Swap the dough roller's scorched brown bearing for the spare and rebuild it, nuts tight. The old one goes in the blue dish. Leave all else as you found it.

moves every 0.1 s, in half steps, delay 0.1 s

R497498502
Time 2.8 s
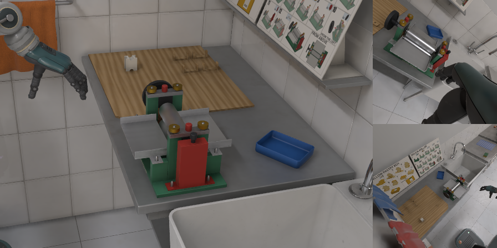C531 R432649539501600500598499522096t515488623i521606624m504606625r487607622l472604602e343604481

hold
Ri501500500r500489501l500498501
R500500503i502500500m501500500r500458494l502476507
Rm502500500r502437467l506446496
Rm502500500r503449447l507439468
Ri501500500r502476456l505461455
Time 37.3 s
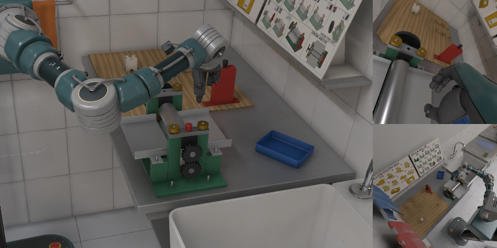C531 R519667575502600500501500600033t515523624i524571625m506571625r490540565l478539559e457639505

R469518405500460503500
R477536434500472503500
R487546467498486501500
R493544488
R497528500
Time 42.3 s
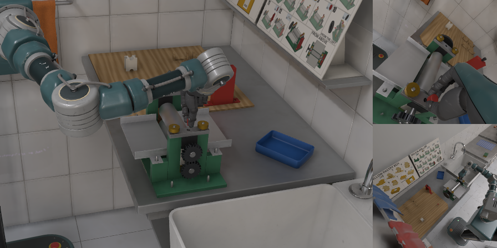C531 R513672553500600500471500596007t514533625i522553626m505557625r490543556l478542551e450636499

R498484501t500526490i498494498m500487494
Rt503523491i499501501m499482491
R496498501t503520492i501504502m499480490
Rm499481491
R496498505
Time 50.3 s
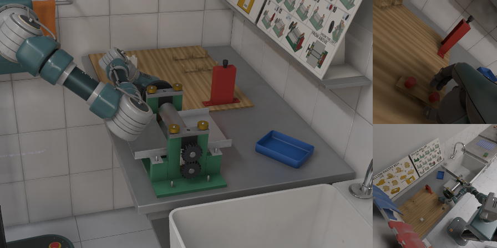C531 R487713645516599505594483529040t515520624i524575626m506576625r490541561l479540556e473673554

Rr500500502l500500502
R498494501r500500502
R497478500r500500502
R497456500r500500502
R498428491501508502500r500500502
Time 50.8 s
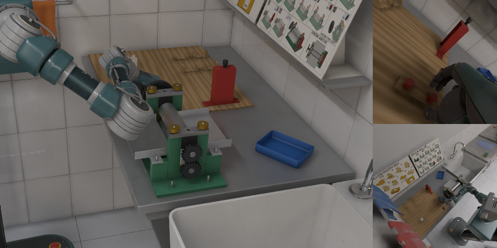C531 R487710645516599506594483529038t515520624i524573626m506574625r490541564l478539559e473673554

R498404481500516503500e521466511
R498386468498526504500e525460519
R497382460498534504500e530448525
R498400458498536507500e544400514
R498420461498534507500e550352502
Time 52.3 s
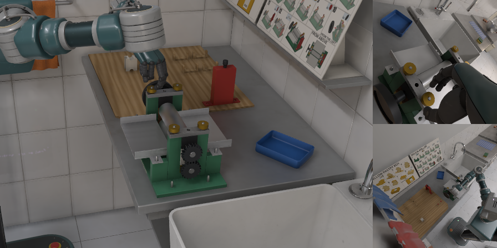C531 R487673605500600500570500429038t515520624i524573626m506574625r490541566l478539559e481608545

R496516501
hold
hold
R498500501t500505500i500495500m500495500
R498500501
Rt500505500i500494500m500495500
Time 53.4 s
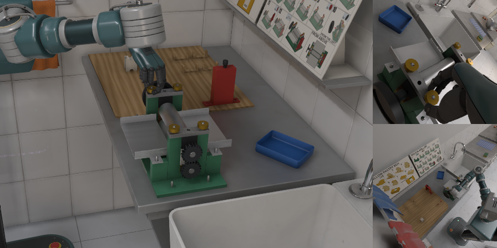C531 R487676605500600500569500428023t515526625i524564626m506565626r490541566l478539559e481607546

Rt502525491i498488495m500489495r500500497
Rt503528490i498486495m500487495l501500497
R497498500500486500500m499487495r500500497e492486493
R497500500500460500500r500500497l501500498e484474477
R497500500502430499500l500500498
R497500500502406499500t501526490r500500497l500500498
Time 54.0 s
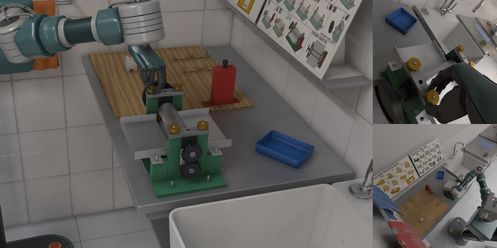C531 R487676605500600500578500437020t517529624i524563625m506564625r490541562l479539556e480604544

R498500501503394500500
R498500501500390500500t499526490r500501497l500501498
R497500502502390499500
R497500502502394499500e427540390
R497500502503398500500t498526490r499501498l500501498
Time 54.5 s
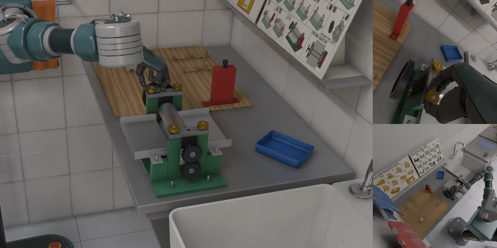C531 R487676605500600499598500521019t518529624i524563625m505564625r490541558l479540553e468610519

R497500502503406500500
R498500501503414500500
R498500501503420500500
R498498501503422500500e487506490
R500498503503422500500e499510496
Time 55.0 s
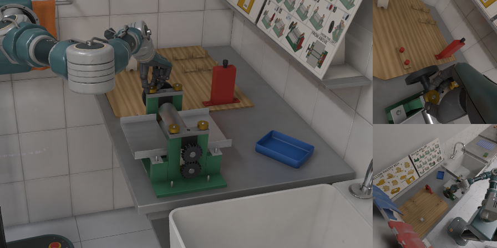C531 R487676605500600499551501586019t516529624i524563625m505564625r490542556l478541551e456616505

R500498503502420499500e515526509
R500500503500414500500e527540515
R500500503500408500500t498526490r500501500
R500500503501400502500
R498498504501392502500
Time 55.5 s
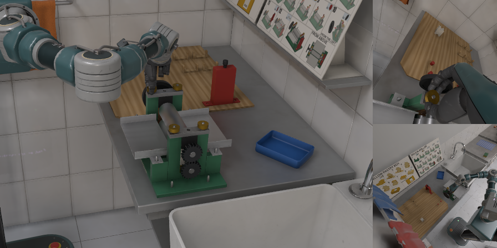C531 R487676605501600500481500598020t516529624i524563625m505564625r490542556l478541551e461621508

R498498504501388502500
R498500504500386500500
R497500502500386500500e555502587
R497498502498386501500e549490589
R497498502498388501500e542482589
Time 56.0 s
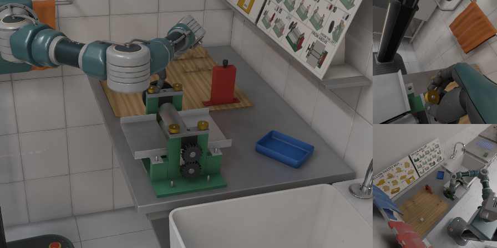C531 R487676605500600501408500539020t516529624i524563625m505564625r490543556l478541551e475623526

R495500504497386500500
R495498504499386498500e525472577
R495500504500386500500e516440579
R495498504497388500500e506426569
R494498502497400500500e501440553
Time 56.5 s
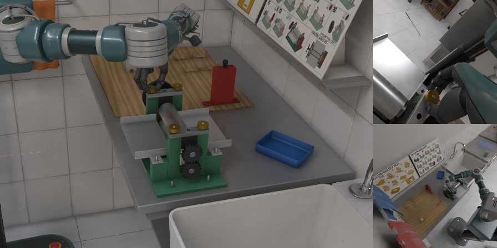C531 R487676605500600502417501445020t516529624i524563625m505565625r490543556l478541551e483615546

R496500501497440500500
R496500501
R496500501500496500500
Rt498526490
hold
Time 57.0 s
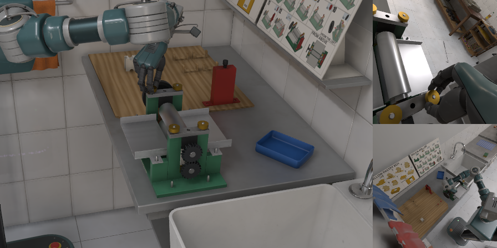C531 R487676605499600501450500413020t515529624i524563625m505565625r490543556l478541551e483608553

Rt498517495i499492498m500491497
R494500502497504500500t500504499i500498499m500498499
R494500502497510500500t501499500i500501500m500501500
R494502502499520498500t500499500i500502500
R496502501499538498500t500499500i499502500m500502500e498502491
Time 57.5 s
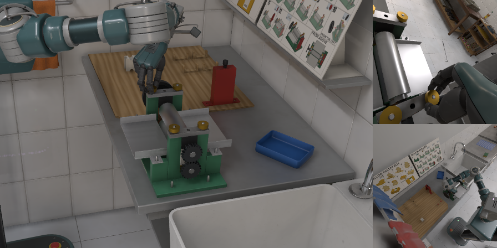C531 R487676605499600500448500415022t515527624i525564625m505566625r490543556l478541551e483608553

R496500501499572498500t500498500i500502500m500502500
R498498501500600500500t500496500i499505500m500504500r500499502l500499501e492510458
R498500501500612500500i500505500r500499504l501497503
R497498500498614501500t500498500m501502500l501498505e481510434
R496498501498614501500i500501500m501501500r500499506
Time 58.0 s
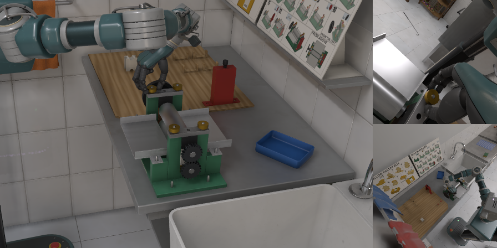C531 R487677605500600500407500464031t515523624i524570625m505570625r490542558l478540552e481609545

R498498501500614500500r500499505l500500502e465506416
R497500500500614500500r500499505l500500502
R497498500499616498500r500500502e448506406
R496498501500616500500r500500502l501500502
R497498502502612499500r500500501
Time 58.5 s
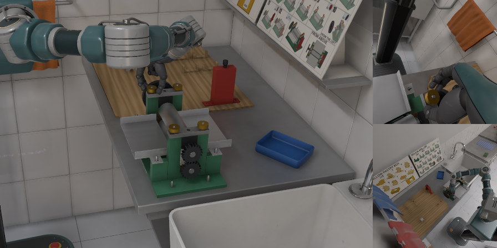C531 R487677605500600500420500560033t515522624i524571625m506570625r490540565l478539557e472611524

R497500502500606500500l500500502
R497498502500600500500
R495498504500592500500
R495498504500582497500
R497498502499576498500e478512479
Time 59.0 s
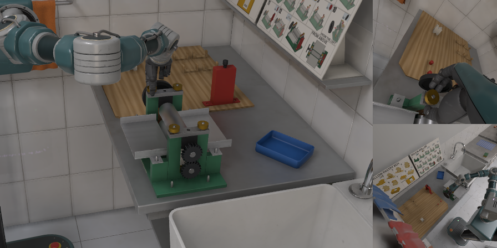C531 R487677605499600500500500600033t515522624i524571625m506570625r490540566l478539559e459612507

R497500502500576500500e487532480
R498500501500578500500e498536491
R498500501499580498500e512530506
R498498501499586498500
R497498502499592498500
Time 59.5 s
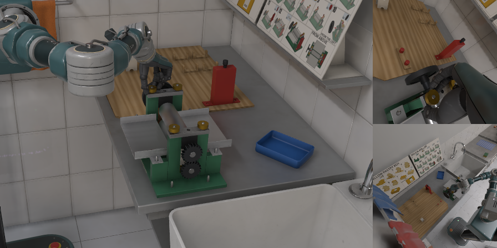C531 R487677605500600500563500578033t515522624i524571625m506570625r490540566l478539559e457617505

R498498504497600500500
R500500503497608500500e574468595
R500500503497612500500
R498498501497614500500e566474618
R496500501497616500500e554468618
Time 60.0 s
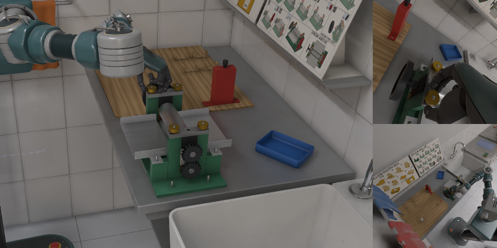C531 R487676605500600501600500500033t515522624i524571625m506570625r490540566l478539559e472613524

R494500499496614501500e532442617
R496498498496586501500e512440587
R497498500496544501500
hold
R496500498498502501500
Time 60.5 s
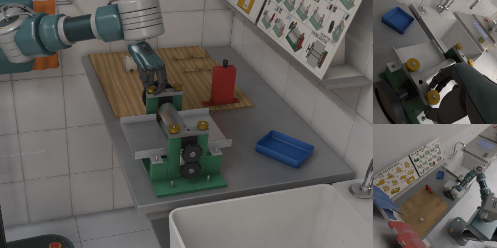C531 R487676605500600500570500429033t515522624i524570625m506570625r490540566l478539559e480602547

R497498500
hold
Rt500504500i500496500m500495500
hold
Rt500504500i500496500m500495500
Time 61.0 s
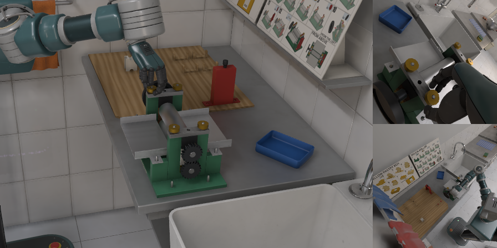C531 R487676605500600500570500428032t515523624i524570625m506570625r490540566l478539559e480602547

Rt500504500i500496500m500495500
Rt500499500i500496500m500495500
Ri500495500m500500499
R497500502t500507498i499498499m500497498r500500499
Rt502520495i499494498m500493497r500500497l501501498
Rt502525492i498489496m499488496
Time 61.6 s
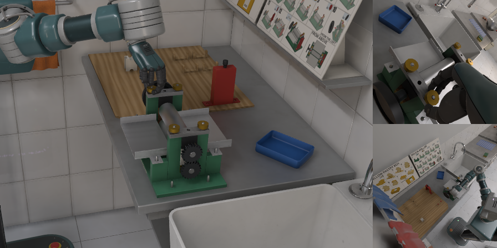C531 R487676605500600500570500428023t515526624i524565625m506564625r490540566l478539559e480602547

Rt502518495i499490497m499490497r500500497l501501497
R498498501500484500500t502518495r500500497
R497498500500458500500i498490497l500500498
R497498500502428499500r500500497l500500498e478498439
R498500501503404500500
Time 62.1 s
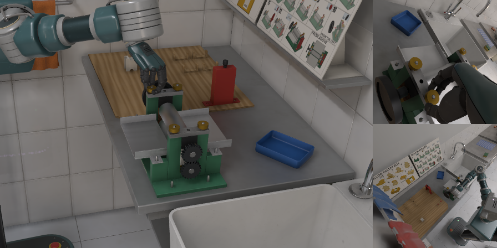C531 R487676605500600499582500443021t516528624i524564625m505563625r490540561l479540556e479602544

R498498501503392500500r500501497l500501498e451518388
R496498501502390499500t500519494l500501498
R497498502502390499500t500521493i499489496m500491496r500501497l500501498
R497500502502394499500t500524492i499487496m500489495l500501498e428542394
R496498501502400499500t501527490i498486495m500488494r500501498
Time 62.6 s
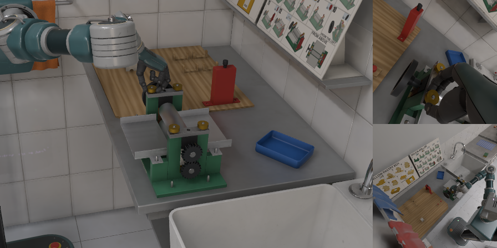C531 R487676605500600499594500533021t516528624i524564625m505562625r490541557l478541552e467608518

R494498502503410500500
R497500502501418502500t501526491r499501499
R497498502501422502500r499501499
R497498502503422500500
R497498502503422500500e501528494
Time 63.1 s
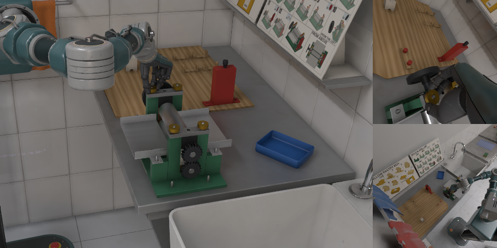C531 R487676605500600499545501589020t515528624i524564625m505563625r490543556l478542551e456614505

R498498501502420499500e514538505
R498498501502414499500e528544519
R497498502502408499500
R497498502500398500500
R497498502500392500500
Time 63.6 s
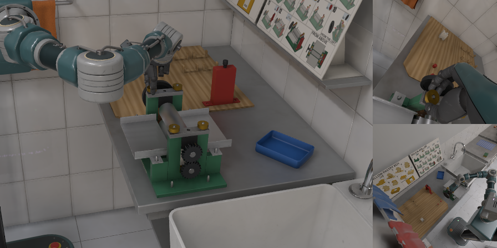C531 R487676605500600500472500596020t515528624i524564625m505563625r489543556l478542551e461622508

R497498502500388500500e560500575
R497498500500386500500
R497498500500386500500e555498587
R496498501500386500500e547490587
R496498501499388498500e540482588
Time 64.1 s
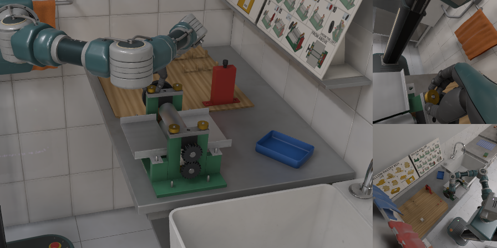C531 R487676605500600501405499530020t515528624i524564625m505563625r489543556l478542551e476622526

R497498500499388498500
R498498501499386498500t500526491e526478579
R498498501499386498500e517450578
R497498500498386497500e506424569
R497498500498400497500e501440553
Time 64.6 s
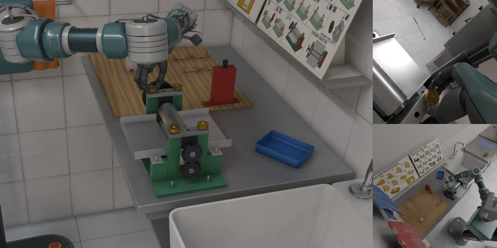C531 R487676605499600502423500437020t515528624i524564625m505563625r489543556l478542551e483616546

R497498500496440498500
R497498500497478500500
hold
hold
R497498500498502497500t500517495i499491498m500492497
R497500500498508497500t500504499i500498499m500498499
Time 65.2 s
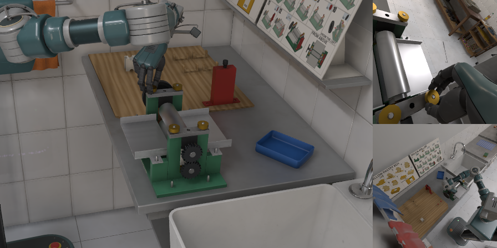C531 R487676605498600501450500413020t515528624i524564625m505563625r489543556l478542551e483608553

R497500500498518497500t500499500i500501500m500501500
R497500500499534498500t500499500i500502500m500501500
R498500501499564498500t500499500m500502500e496502478
R500500500499594498500t500498500i500503500m500503500
R499498498499610498500t501496500i500504500m500505500r500499502l500499501e487508444
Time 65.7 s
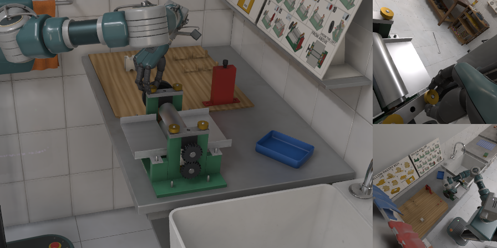C531 R486676605499600500430500429025t514525624i524566625m505564625r489543556l478542551e483609551

R499498498499614498500m500505500r501497503l501498505
R497498500499616498500t500498500m501504500r500498506l500499503e475508426
R497500502500616500500r500499504l501498504
R497498502500614500500t500501500r500500503l501498503e457506409
R498498501500614500500r500500502
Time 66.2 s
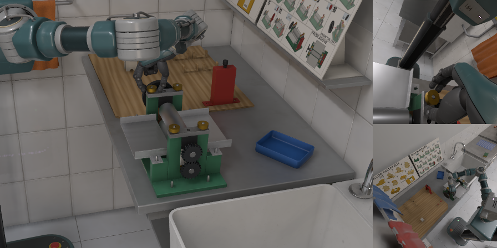C531 R487676605500600500402500520033t515522624i524570625m506571625r490540561l478540555e477611533

R498498501499616498500i500501500r500500502l500500502e443498413
R497500500499614498500r500500502
R496498501502608499500r500500502l500500501
R497498502502602499500r500500502l501500501e442496436
R497498502502594499500r500500502
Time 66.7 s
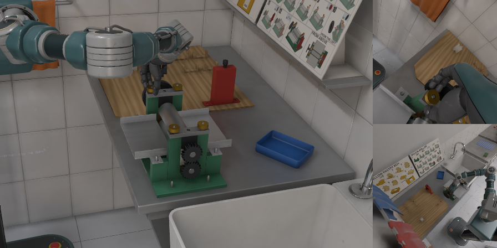C531 R487676605500600500463500593033t515523624i524571625m506571625r490540564l478539558e464612513

R497498502500582500500
R497500502499574498500e476512476
R497500502499574498500e485530481
R496500501500576500500e493540485
R498498501500576500500e506532498
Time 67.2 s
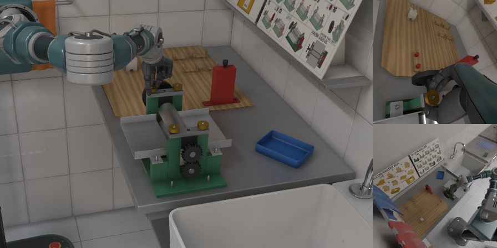C531 R487677605500600500535500594033t515523624i524571625m506571625r490540566l479539559e456612505

R498498501499580498500e520522512
R500498503499588498500
R498498504499596498500
R498498504497604500500
R498500501497612500500e576470608
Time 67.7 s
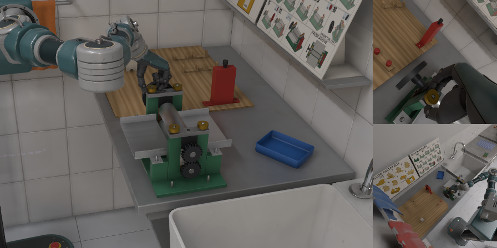C531 R487676605500600500589500545033t515523624i524571625m506571625r490540566l479539559e463616511

R498500501497616500500
R498500501497616500500e559474619
R496500501496614501500e541452618
R494498499496600501500e522444600
R496496498496562501500
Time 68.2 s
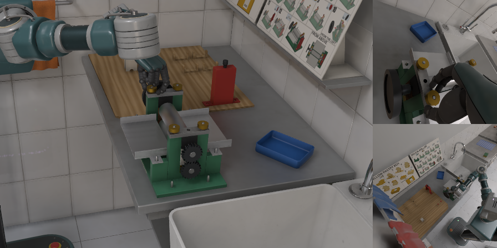C531 R487676605500600501586501449033t515523624i524571625m506571625r490540566l479539559e479608539

hold
R499500498
hold
Rt500504500i500497500m500497500
Rt500505500i500496500m500496500
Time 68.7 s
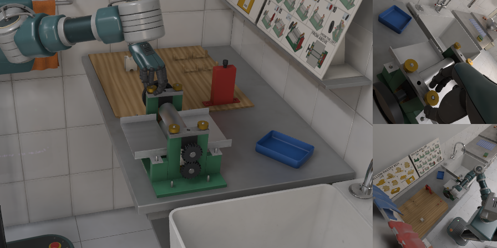C531 R487676605500600500570500428033t515523624i524571625m506571625r490540566l479539559e480604546

Ri500496500m500496500
Rt500499500i500496500m500496500
Ri500496500m500496500
Ri500496500m500496500
Ri500495500m500496500
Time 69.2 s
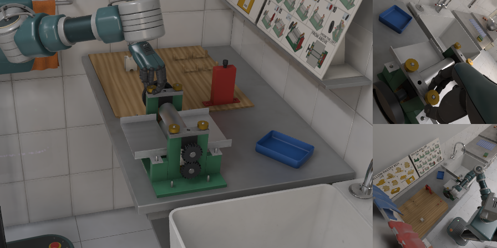C531 R487676605500600500570500428026t515524624i524565625m506565625r490540566l479539559e480603546

Ri500495500m500501500
Rt500504500i499499500m500499500
Rt501515497i498495498m500494498r500501498l500501499
Rt502523493i498491496m499490496r500500497l500500497
R496500501t502520494l501500497
R496500501500492500500t502520494i499489497m499489496r500500497l501500497
